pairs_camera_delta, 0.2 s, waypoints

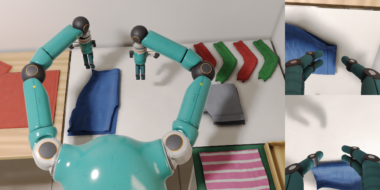R -7 -105 1636, 2 60 80, -3 80 -60, 41, tips 0 -30 146, 12 28 147, -12 28 146. L -246 -161 1714, 7 59 81, -4 -81 59, 40, tips 0 29 146, 12 -29 147, -12 -29 147. Base. Camera 1377, -2 -60 -80

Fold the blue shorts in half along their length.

R: position x=+1 y=+0 z=+0 rotation rx=+0.0 ry=-0.1 rz=+0.0 grip=-1 thumb thumb_x=+0 thumb_y=+0 thumb_z=-1 index index_x=+0 index_y=-1 index_z=-1 middle middle_x=+0 middle_y=+0 middle_z=+0 | L: position x=+12 y=-1 z=+0 rotation rx=+0.0 ry=+0.9 rz=+1.2 grip=+1 thumb thumb_x=+0 thumb_y=+0 thumb_z=+0 index index_x=+0 index_y=+0 index_z=+0 middle middle_x=+0 middle_y=+0 middle_z=+0 | base forward=+3 left=-3 turn_left=+1.2
